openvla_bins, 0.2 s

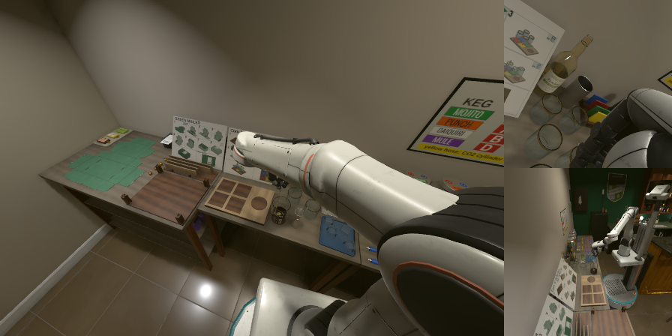R 118 68 701, 14 76 63, 76 -49 42, 0, tips 21 58 176, 33 74 178, 9 77 178, -14 58 90, -30 56 81. Base. Camera 816, 0 -72 -69

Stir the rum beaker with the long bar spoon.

140 134 121 128 128 128 0 128 128 128 128 128 128 128 128 128 128 128 128 128 128 128 128 128 128
